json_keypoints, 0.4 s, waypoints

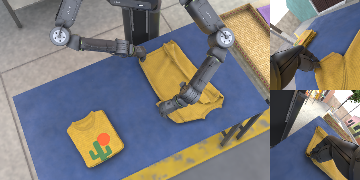R 215 56 821, -1 0 -100, -60 80 1, 0, tips 12 35 104, 18 41 105, 4 42 105, -11 38 103, -24 40 92. L 516 239 856, 2 -4 -100, -37 93 -4, 0, tips 15 -35 105, 19 -47 107, 3 -38 105, -11 -38 102, -23 -39 92. Base. Camera 1095 270 2268, -42 -12 -90, -20 98 -4
{"right": {"points": [216.1, 55.4, 941.5, 221.2, 47.9, 821.4, 209.2, 63.9, 821.6], "thumb": [12.3, 35.0, 103.8], "index": [18.3, 41.4, 105.3], "middle": [3.7, 41.7, 105.2], "ring": [-10.5, 37.9, 102.6], "little": [-23.7, 39.7, 92.1]}, "left": {"points": [513.6, 243.1, 975.5, 512.1, 247.9, 855.2, 519.5, 229.4, 856.0], "thumb": [14.8, -35.1, 104.9], "index": [18.6, -46.9, 106.8], "middle": [3.1, -37.7, 105.3], "ring": [-10.9, -38.3, 102.0], "little": [-23.5, -39.4, 91.9]}, "base": [0.0, 0.0, 0.000]}

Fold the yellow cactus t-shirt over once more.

{"right": {"points": [213.7, 57.2, 944.0, 219.1, 49.1, 824.0, 206.8, 65.4, 824.1], "thumb": [19.2, 74.6, 75.8], "index": [14.5, 16.9, 91.1], "middle": [4.3, 28.5, 97.7], "ring": [-10.5, 37.8, 102.6], "little": [-23.6, 39.7, 92.1]}, "left": {"points": [509.4, 248.6, 980.2, 507.8, 251.6, 859.9, 515.6, 233.2, 861.0], "thumb": [19.9, -77.6, 73.8], "index": [15.4, -18.4, 91.1], "middle": [5.4, -25.3, 97.1], "little": [-23.4, -39.3, 91.9]}, "base": [0.0, -0.2, 0.000]}
